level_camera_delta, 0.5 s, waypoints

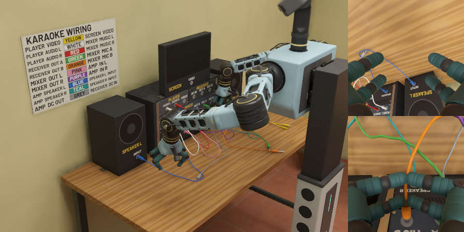R 242 882 2029, -6 100 6, -68 1 -73, 0, tips 19 -6 108, 19 7 108, -19 8 109, -19 -9 108. L -30 823 1370, -9 95 29, -95 0 -30, 57, tips 19 36 119, 19 -37 119, -19 -37 119, -19 37 119. Base. Camera 1015, 0 41 91, 100 1 0

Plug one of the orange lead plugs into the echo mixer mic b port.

R488500511499499499500t500509493i500486488m500486488r500514488 L499500500500500500500t500501500i500500500m500500500r500500500 B500500500
